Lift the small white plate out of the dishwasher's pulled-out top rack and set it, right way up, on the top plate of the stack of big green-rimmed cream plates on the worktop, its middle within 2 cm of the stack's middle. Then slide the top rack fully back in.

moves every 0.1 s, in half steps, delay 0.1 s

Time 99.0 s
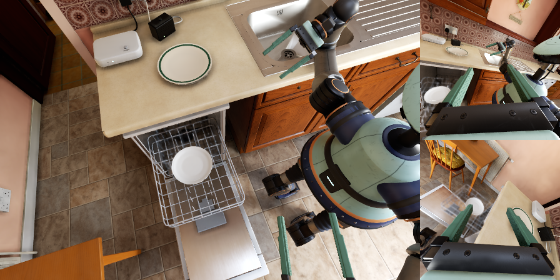C564 R545630383420549464442456569080e610662437 L542611268502508600590457502080e589659204

hold
R500494500 L500494500
R500482500e500482500 L500482500e500482500
R500466500e500466500 L500466500e500466500
R500454500e498454500 L500452500e498454500
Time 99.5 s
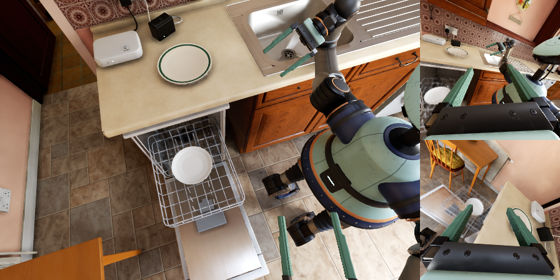C564 R545627383420549464442456569080e610660437 L542607268502507600590457502080e589657204

R500450500e496450503 L500450500e498452500
R500458500e498458500 L500458500e500460500
R500462500e500464500 L500464500e500464500
R500464500e502464500 L500466500e502464500
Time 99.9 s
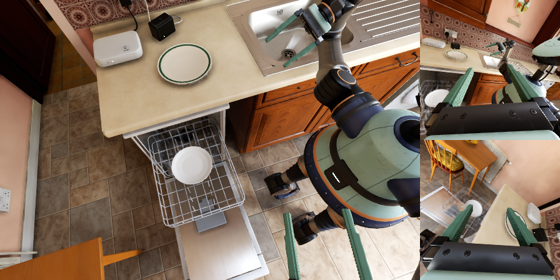C564 R545617383420549464442456569080e609650437 L542597267502508600590457502080e589647204

R500474500e507474496 L500474500e504470497
L500490500
hold
hold
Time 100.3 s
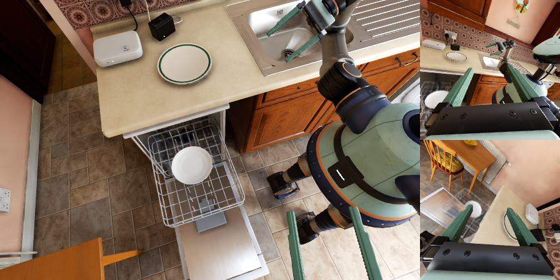C564 R545613383420549464442456569080e610644437 L543593268502508600590457501080e589641204

R500498500
hold
R498500498498498498500
R488504490491494498500
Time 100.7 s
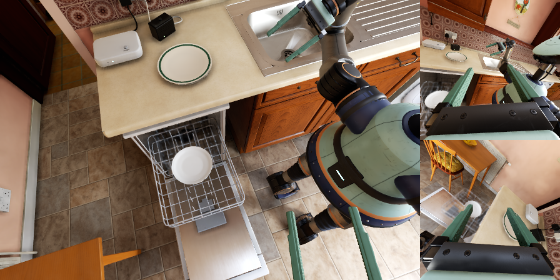C564 R545613383420549464442457569080e610644437 L542593268502508600590457502080e589642204

R478506484485490495500
R474510481482488494500
R469516478478488492500
R457524472474488491500
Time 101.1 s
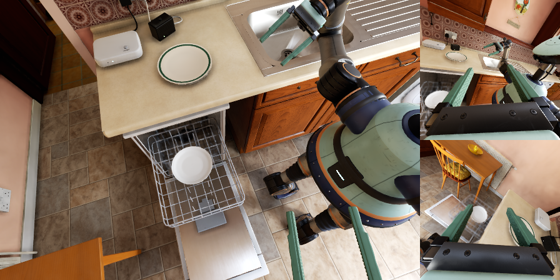C564 R540614379426547453435467569080e608646437 L542593268502508600590457502080e589642204

R446530468471488490500
R440536468471488488500
R434540467469490488500
R429544466469494488500
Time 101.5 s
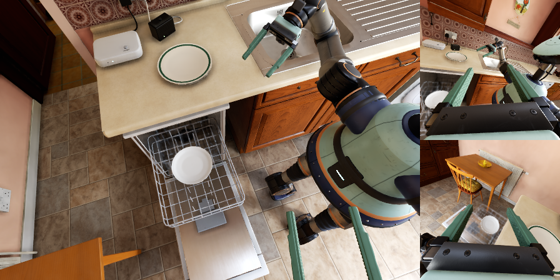C564 R528622372435541436427489567080e608650436 L542593268502508600590457502080e589642204

R427546462468498486500
R420550462468502486500e468492505
R418552462468504484500
R418554460468506484500
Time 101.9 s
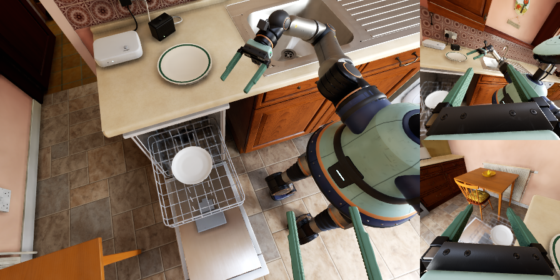C564 R511632364440531426426513566080e603649437 L542593268502508600590457502080e589641204

R420554460468508484500
R422552459470510484500
R426550460470512482500
R433548461470514482500
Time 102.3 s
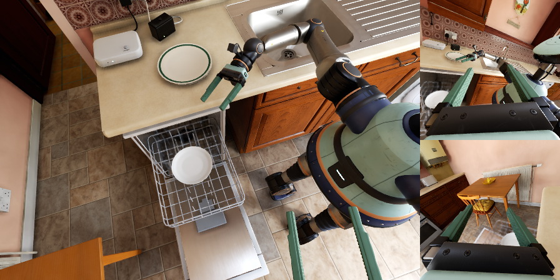C564 R493644355439521423432537563080e591644439 L542593268502508600590457502080e589642204

R439544462472516483500
R445540462474516483500
R452538465474518485500
R456536466476520485500
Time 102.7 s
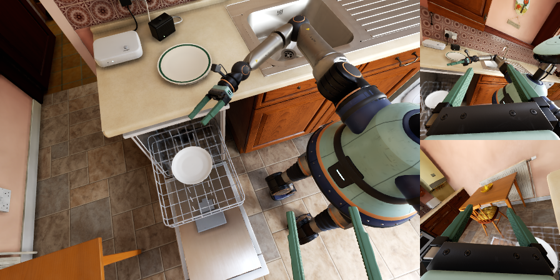C564 R480653347433513427446559560080e577640437 L542593268502508600590457502080e589641204

R462534465476520485500
R470536463476520483500
R476536464476522483500
R482536463478524482500e431490461 Le502500500
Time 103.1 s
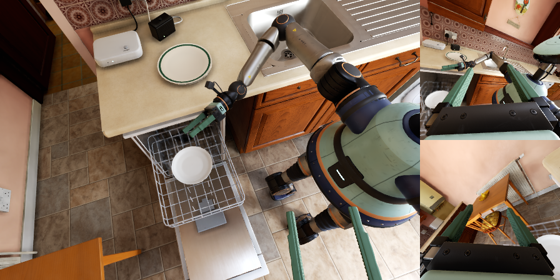C564 R473661339424509435463575554080e562634432 L542593268502508600590457502080e589641204

R488536462480526482494
R497536464480526482500
R503534465482526483490
R511536467486526482500
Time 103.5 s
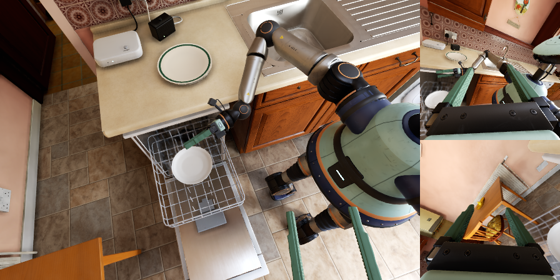C564 R471669330415511449484587546070e547632423 L542593268502508600590457502080e589641204

R518538468486526482496
R524542468488528482500
R528546470490528482495
R535550472492528481500
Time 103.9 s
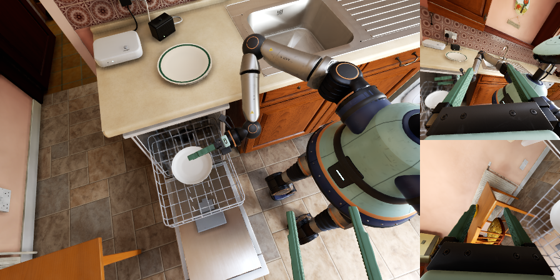C564 R476678323408519466505592538061e534635410 L542593268502508600590457502080e589641204

R544558474494530481495
R548566476496532480500
R551572479496532480495e475550409
R554580483498530480500e486554413
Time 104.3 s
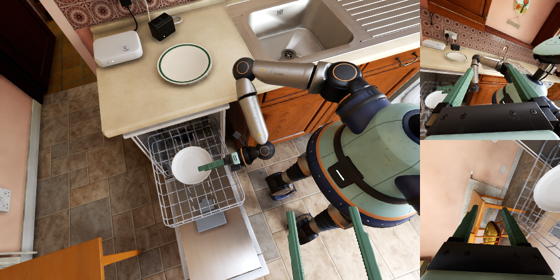C564 R486692317406532486527592530051e525643392 L542593268502508600590457502080e589641204

R552588487500530480495
R550596494498532482500
R545600501499530484494
R540604508497530486500e525566454
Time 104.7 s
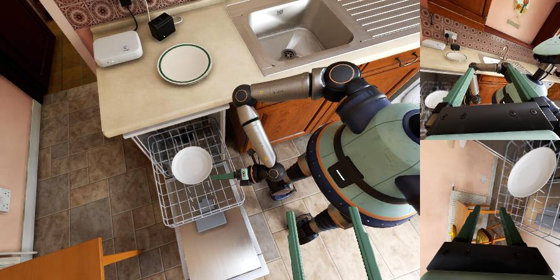C564 R497712315411545507546587520041e525657374 L542593268502508600590457502080e589641204

R530602516496530491497
R521604524495530495500
R511600532492528502500
R498590541488528509500
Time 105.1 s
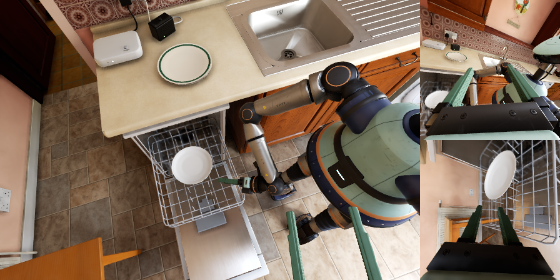C564 R503735319418551525554584505036e532672366 L542593268502508600590457502080e589641204

R491576543486526513500
R485554538488520513500
R484534530488514513500e512514499
R485524528490512512500
